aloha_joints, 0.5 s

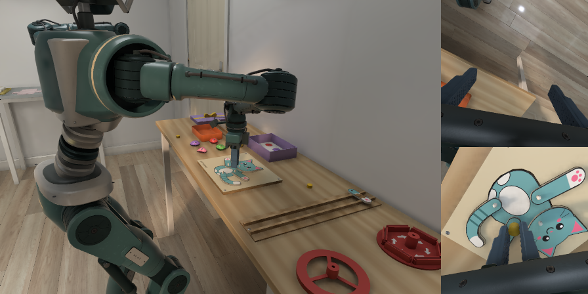R joints 85 44 -106 110 -101 73 -57, 406 -175 44, -1 -1 -100, 81 58 -1, 17. L joints 34 108 -26 115 108 -93 16, 309 460 267, 0 0 -100, 0 100 0, 110. Torso joints 385. Base. Camera -224 -841 469, 60 71 -37, 77 -64 1
[0.597, 1.883, -0.446, 2.008, 1.877, -1.615, 0.287, 1.00, 1.475, 0.772, -1.855, 1.925, -1.758, 1.278, -1.000, 0.15, 0.385, 0.000, 0.000, 0.000]

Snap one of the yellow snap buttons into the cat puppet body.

[0.597, 1.883, -0.446, 2.008, 1.877, -1.615, 0.287, 1.00, 1.470, 0.774, -1.858, 1.926, -1.770, 1.274, -0.989, 0.00, 0.385, 0.000, 0.000, 0.000]
